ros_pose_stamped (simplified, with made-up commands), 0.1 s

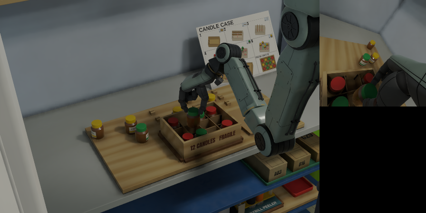R 543 -79 983, -2 1 -100, 88 48 -1, 21, tips 20 28 149, 20 81 150, 8 54 75, -14 52 67. Base. Camera -394 895 1860, 64 -55 -54, -68 -74 -5
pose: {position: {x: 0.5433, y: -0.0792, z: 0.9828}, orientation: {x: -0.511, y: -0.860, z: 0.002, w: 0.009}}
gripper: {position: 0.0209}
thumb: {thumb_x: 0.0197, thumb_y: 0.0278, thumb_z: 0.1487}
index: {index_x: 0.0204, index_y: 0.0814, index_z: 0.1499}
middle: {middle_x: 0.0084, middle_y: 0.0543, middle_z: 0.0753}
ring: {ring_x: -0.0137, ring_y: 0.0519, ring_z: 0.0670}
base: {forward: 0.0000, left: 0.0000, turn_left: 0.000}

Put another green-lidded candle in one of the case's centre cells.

pose: {position: {x: 0.5421, y: -0.0790, z: 0.9589}, orientation: {x: -0.511, y: -0.859, z: 0.002, w: 0.008}}
gripper: {position: 0.0055}
thumb: {thumb_x: 0.0210, thumb_y: 0.0431, thumb_z: 0.1456}
index: {index_x: 0.0225, index_y: 0.0667, index_z: 0.1462}
middle: {middle_x: 0.0084, middle_y: 0.0543, middle_z: 0.0752}
ring: {ring_x: -0.0136, ring_y: 0.0519, ring_z: 0.0669}
base: {forward: 0.0001, left: 0.0000, turn_left: 0.000}
